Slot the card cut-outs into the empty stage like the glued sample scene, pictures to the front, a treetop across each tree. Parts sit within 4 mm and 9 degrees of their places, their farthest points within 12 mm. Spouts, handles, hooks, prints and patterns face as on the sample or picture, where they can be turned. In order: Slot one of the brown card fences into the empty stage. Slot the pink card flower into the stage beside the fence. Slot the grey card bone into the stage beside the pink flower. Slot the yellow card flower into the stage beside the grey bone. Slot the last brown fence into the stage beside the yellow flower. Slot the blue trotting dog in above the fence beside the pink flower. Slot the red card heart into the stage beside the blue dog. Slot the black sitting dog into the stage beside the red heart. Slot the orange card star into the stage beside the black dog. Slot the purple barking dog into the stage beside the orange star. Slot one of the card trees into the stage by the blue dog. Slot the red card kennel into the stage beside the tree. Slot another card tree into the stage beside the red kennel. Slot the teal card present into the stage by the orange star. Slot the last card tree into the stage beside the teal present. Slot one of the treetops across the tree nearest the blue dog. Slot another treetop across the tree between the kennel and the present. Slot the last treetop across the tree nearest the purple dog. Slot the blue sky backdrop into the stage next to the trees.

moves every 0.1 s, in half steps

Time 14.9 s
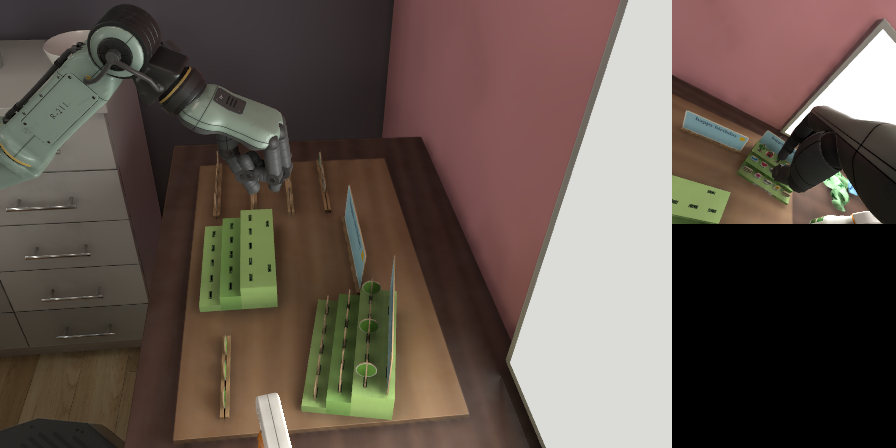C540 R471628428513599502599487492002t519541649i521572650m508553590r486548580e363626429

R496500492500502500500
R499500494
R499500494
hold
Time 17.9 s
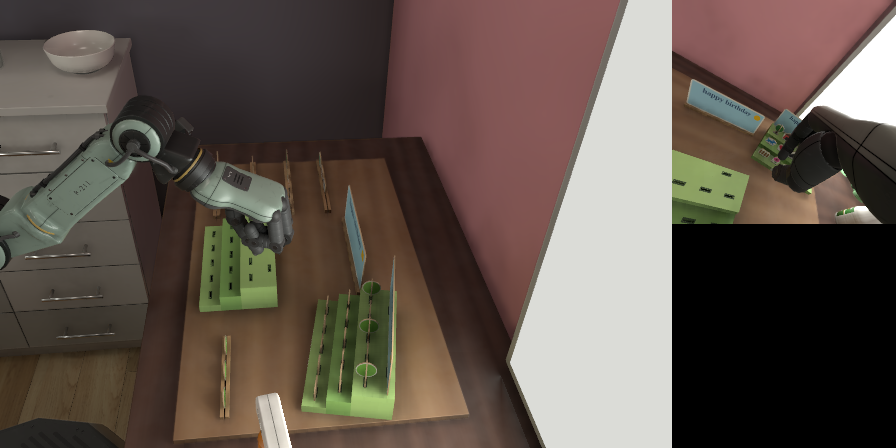C540 R471659430513599502599487491002t519541649i521572650m508553590r486548580e363656430

R503512574
R503516589
R504518598
R505518601
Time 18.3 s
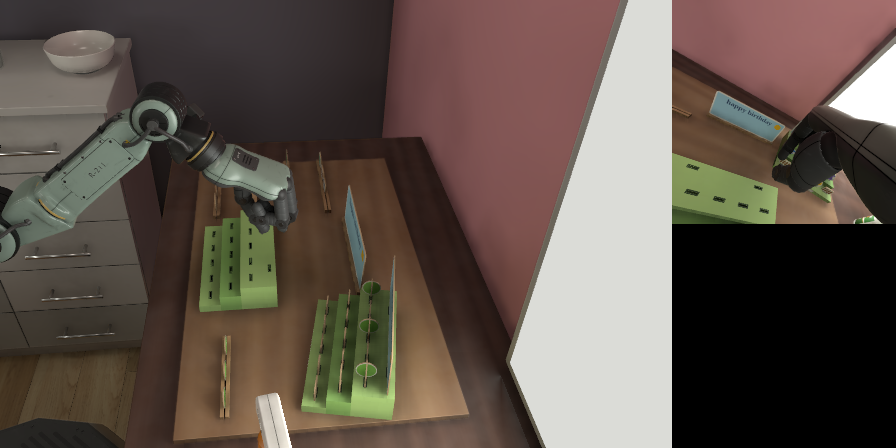C540 R471662449513599502599487491002t519541649i521572650m508553590r486548580e362656435

R506518599
R506518599
R505518601
R505518601
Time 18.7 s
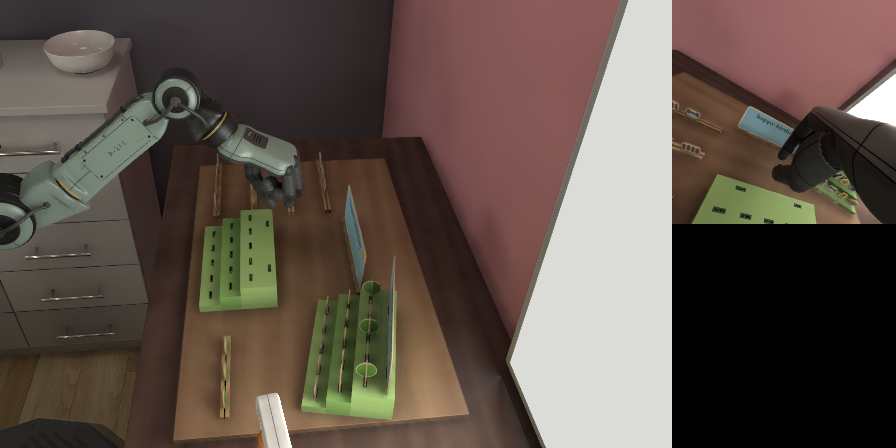C540 R473666471513599501599487491002t519541649i521572650m508553590r486548580e364655443

R504518598
R504518598
R504520598
R504528582
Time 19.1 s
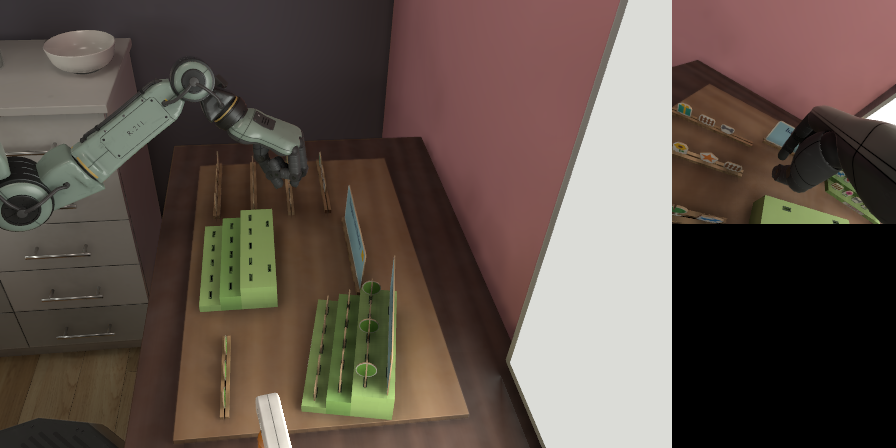C540 R474671493513599502599487491002t519541649i521572650m508553590r486548580e368652451

R503534564500498500500
R501534537
R500528513
R498516503
